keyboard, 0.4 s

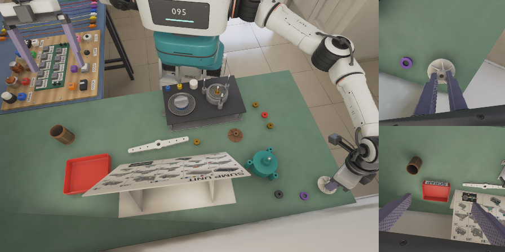R -414 448 434, 5 88 -48, 99 0 12, 128. L 464 719 126, 12 98 -13, 75 0 66, 19. Base. Camera 1572, -3 90 44, 100 3 0

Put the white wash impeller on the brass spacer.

L> a54 r45 w51 q11 x19
